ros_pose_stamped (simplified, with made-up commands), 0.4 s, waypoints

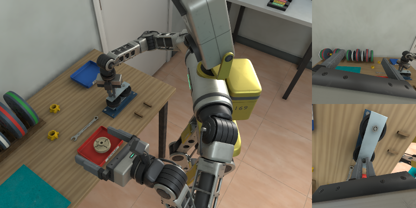R 440 -208 110, 0 0 -100, -99 11 0, 12. L 393 307 500, 84 -53 -7, -53 -81 -24, 110. Base. Camera 257 646 1069, -2 -63 -77, -100 4 0
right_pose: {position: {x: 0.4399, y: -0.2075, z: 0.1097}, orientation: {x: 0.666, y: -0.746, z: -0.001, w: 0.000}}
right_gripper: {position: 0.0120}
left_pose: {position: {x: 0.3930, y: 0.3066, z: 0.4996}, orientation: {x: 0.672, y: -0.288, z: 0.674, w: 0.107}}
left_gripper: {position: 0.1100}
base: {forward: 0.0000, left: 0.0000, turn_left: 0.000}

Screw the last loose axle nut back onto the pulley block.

right_pose: {position: {x: 0.4399, y: -0.2075, z: 0.1097}, orientation: {x: 0.667, y: -0.745, z: -0.001, w: 0.000}}
right_gripper: {position: 0.0220}
base: {forward: -0.0001, left: 0.0000, turn_left: 0.000}
